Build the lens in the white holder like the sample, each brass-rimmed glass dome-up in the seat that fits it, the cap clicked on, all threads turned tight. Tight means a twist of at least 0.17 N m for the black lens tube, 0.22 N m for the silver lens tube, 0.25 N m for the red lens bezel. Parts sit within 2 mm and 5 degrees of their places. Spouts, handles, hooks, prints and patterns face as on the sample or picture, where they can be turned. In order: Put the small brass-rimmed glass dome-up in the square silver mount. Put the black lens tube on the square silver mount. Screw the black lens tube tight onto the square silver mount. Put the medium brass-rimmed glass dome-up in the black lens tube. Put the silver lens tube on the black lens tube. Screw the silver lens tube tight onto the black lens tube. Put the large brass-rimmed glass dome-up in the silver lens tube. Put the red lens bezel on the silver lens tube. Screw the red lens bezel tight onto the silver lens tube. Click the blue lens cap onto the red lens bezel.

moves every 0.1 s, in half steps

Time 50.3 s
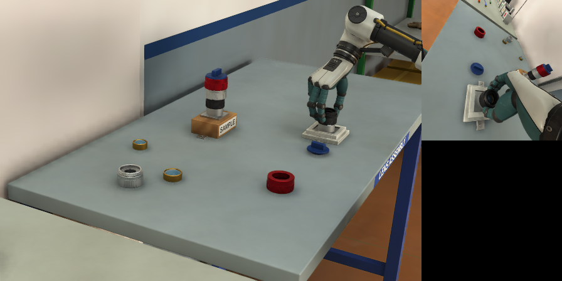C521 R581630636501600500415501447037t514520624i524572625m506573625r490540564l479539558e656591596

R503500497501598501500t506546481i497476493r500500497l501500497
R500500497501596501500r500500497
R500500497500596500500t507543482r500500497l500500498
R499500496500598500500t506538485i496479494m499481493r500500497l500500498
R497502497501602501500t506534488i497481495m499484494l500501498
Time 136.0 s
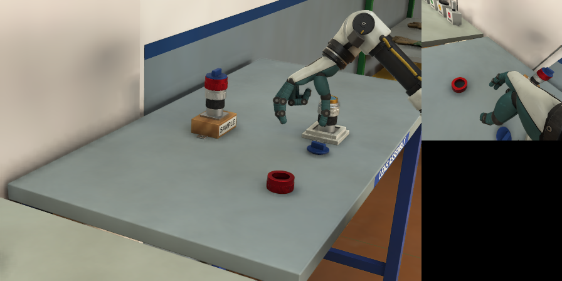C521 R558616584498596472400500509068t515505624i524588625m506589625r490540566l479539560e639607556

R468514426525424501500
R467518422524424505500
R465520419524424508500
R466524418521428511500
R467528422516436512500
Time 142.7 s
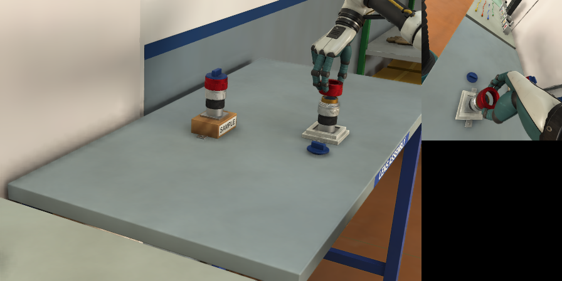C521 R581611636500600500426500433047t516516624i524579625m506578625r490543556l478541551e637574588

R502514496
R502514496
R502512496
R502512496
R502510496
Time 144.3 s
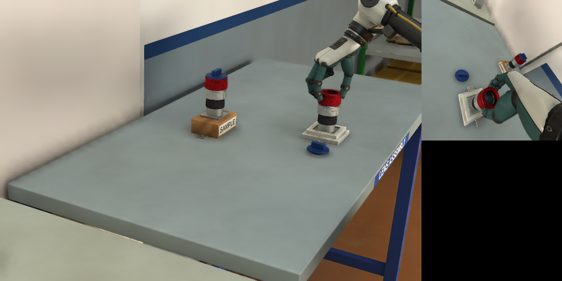C521 R581617636500600500402501480046t515517624i525578625m506578625r490543556l478541551e651586585

R500500497500600500500t503536489i497480496m500482495
R500500497500604500500t502530492i498484497m500485496
R500500497501606501500t502527494i498486498m500487497
R500500497501610501500t502524495i498487498m500488498
R500500497500614500500t502523495
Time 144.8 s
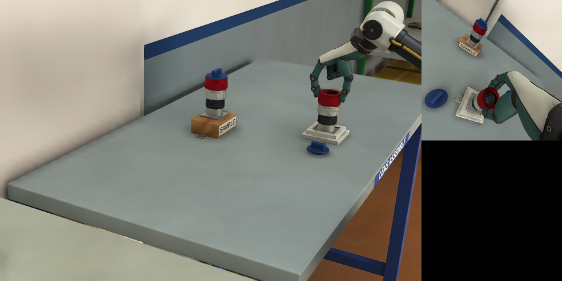C521 R581617636500600500425500567047t515516624i524578625m507578625r490543556l478541551e658599575

R500500497500616500500
R500500497501618499500t502526494i499486498m499487497
R500500497500618497500t503531492i498484497m499485496
R500500497500616497500t503534491i498482497m499484495
R500500497501610499500
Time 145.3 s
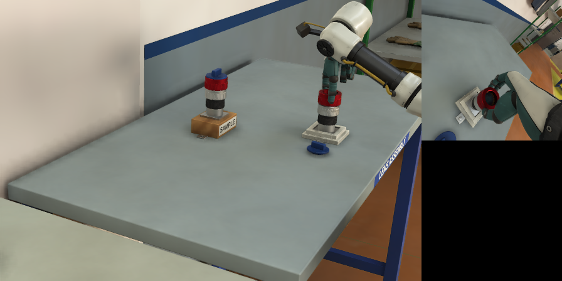C521 R581617635499600500518501598047t515516624i524578625m506577625r490543556l478541551e633601561

R500500497501592499500
R500500497501564499500t503533491i498484497m500485496
R503498497500534497500t503532492m500486496
Rt503531493m500486497
R503500497500502500500
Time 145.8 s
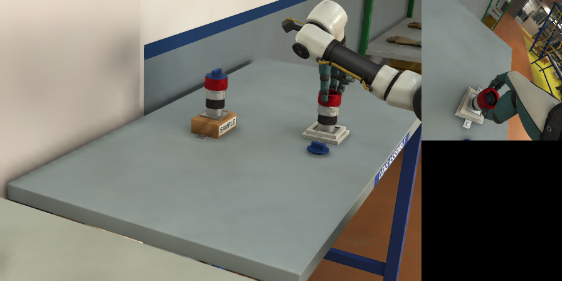C521 R581617636500600500554500584047t514515624i524577625m506577625r490543556l478541551e622594561

Rt503529493i499486498m500487497
Rt503526494i499487498m500488497
Rt501512498i499494499m500495499
R500500497500498500500t500499500i499500500m500501500
R500500497500492500500t500498500i500503500m500503500
R502500496500486500500t500496500i500504500m500504500
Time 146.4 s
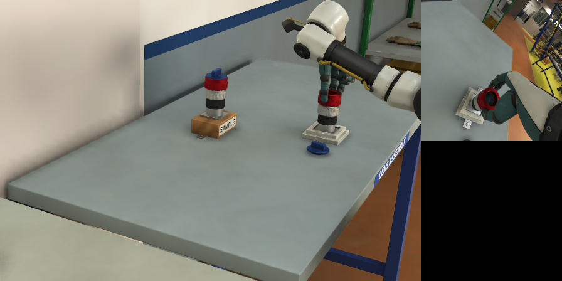C521 R581617636500600500552500585051t515513624i523579625m506579625r490543556l478541551e622595561

R502498496500460500500t500494500i500507500m500507500r500499502l500499502
R500496497500426500500t500496500i500504500m500504500r500498506l500498505
R502496496500404500500t500499500i500501500r500499503l500499504
R503494497500398500500m501499500r500499505
R502494496500396500500t501501500r500499505l501500502
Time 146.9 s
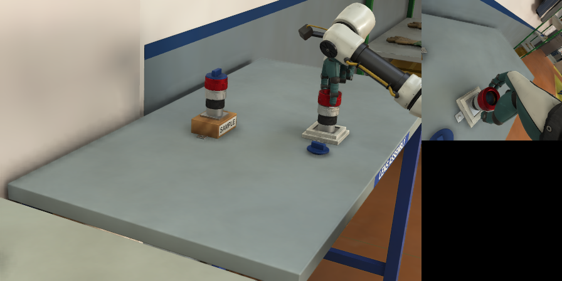C521 R581618635501600500491500600060t514509624i524584625m506584625r490542561l478540555e637603562

R500496497501396501500
R500496497500396503500l500500502
R500496497499396501500t500501500r500500501l500500502
R500496497499396501500
R500496497499396501500
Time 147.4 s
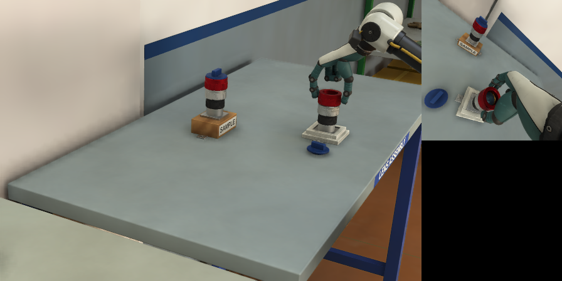C521 R581618635501600500415501552059t515510624i524584625m507584625r490541565l478540559e658598575

R501494499499396501500
R500494500499396501500l501499501
R500494500499398501500
R499494499499402501500
R499494496499412501500
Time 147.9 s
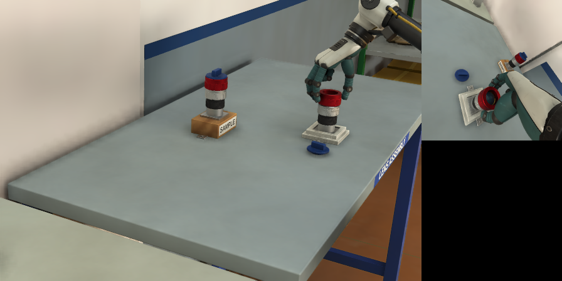C521 R581618636501600500406501465059t515510624i524584625m507584625r490541566l479539560e650585585

R499494496500428500500t500502500i500499500m500499500
R500494494500452500500t500506500i500493500m500493500
R502494496501476501500t501513499i500494500m500494499r500500499l500500499
R504498496500502500500t499500500i500495500m500495500r500500501l500501500
R503500497500524500500t500504500
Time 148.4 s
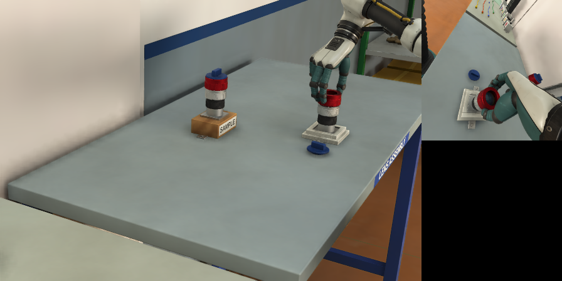C521 R580618635500600500424499435050t515514624i524579625m507579625r490540565l479539559e638577587

R503502497501550499500t501522496i499488498m499488497r500500498l500500499
R503502497501576499500t504540489i498481496m499481494l500500497
R503500497500592500500t505546484i498477495m499478492r500500497
R502500496500598500500r500500497l501501497
R500500497500600500500t505545483i497475494m500476492r500500497
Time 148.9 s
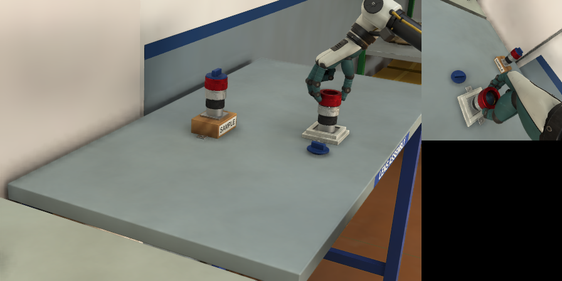C521 R581618635500600500401500485046t515517624i524578625m506577625r490540563l479540557e656590583

R500500497501604501500t505543485i497476495m500477493r500500497l501501498
R499500496501606501500t505540487i497478495m500479493r500500497l500500498
R499500496500606500500t504535490i498481496m499482495l500500498
R500500497500606500500t504530492i498484497m500484496r500501497l500500498
R500500497501606499500t503526494i498486498m500486497l500501498
